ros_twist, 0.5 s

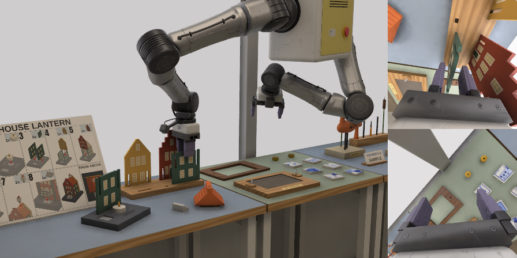R 239 -132 214, 33 -34 -88, -81 -57 -8, 94. L 324 283 126, 0 1 -100, 95 -32 0, 30. Base. Camera -812 1818 582, 57 -80 -19, -81 -58 0

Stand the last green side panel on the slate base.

right_twist: {linear: {x: 0.000, y: 0.000, z: 0.000}, angular: {x: 0.00, y: 0.00, z: 0.00}}
right_gripper: {position: 0.094}
left_twist: {linear: {x: 0.001, y: 0.002, z: -0.052}, angular: {x: -0.02, y: 0.00, z: -0.01}}
left_gripper: {position: 0.030}
cmd_vel: {linear: {x: 0.000, y: 0.000}, angular: {z: 0.000}}
